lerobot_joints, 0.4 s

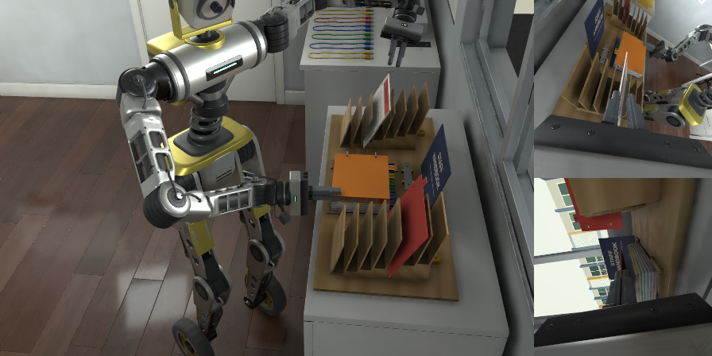R joints 58 24 -113 104 -58 -53 24, 425 82 941, 70 71 -1, 6 -7 -100, 0. L joints 91 114 -87 90 -40 90 -66, 274 495 1105, 35 -69 -63, -75 -61 26, 14. Torso joints 468. Base. Camera 1175 -778 1894, -60 51 -62, 67 74 -5
{"right_j1.pos": 58.4, "right_j2.pos": 23.9, "right_j3.pos": -112.6, "right_j4.pos": 103.8, "right_j5.pos": -58.2, "right_j6.pos": -52.7, "right_j7.pos": 23.9, "right_grip.pos": 0, "left_j1.pos": 90.6, "left_j2.pos": 113.9, "left_j3.pos": -87.2, "left_j4.pos": 89.8, "left_j5.pos": -39.7, "left_j6.pos": 90.1, "left_j7.pos": -66.4, "left_grip.pos": 12, "t1.pos": 467.9, "forward.pos": 0.0, "left.pos": 0.0, "turn_left.pos": 0.0}

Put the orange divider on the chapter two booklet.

{"right_j1.pos": 58.5, "right_j2.pos": 23.9, "right_j3.pos": -112.6, "right_j4.pos": 103.8, "right_j5.pos": -58.0, "right_j6.pos": -52.6, "right_j7.pos": 23.6, "right_grip.pos": 0, "left_j1.pos": 90.0, "left_j2.pos": 113.2, "left_j3.pos": -88.3, "left_j4.pos": 88.6, "left_j5.pos": -39.0, "left_j6.pos": 90.6, "left_j7.pos": -66.5, "left_grip.pos": 12, "t1.pos": 467.8, "forward.pos": 0.0, "left.pos": 0.0, "turn_left.pos": 0.0}
